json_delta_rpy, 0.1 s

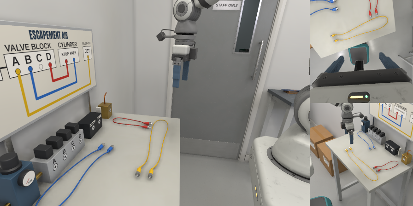R 437 -90 275, 0 0 -100, 0 -100 0, 110. Base. Camera 287 515 418, 35 -87 -36, -92 -39 4

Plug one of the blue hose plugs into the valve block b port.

{"base": {"forward": 18.2, "left": -0.3, "turn_left": 0.3}}
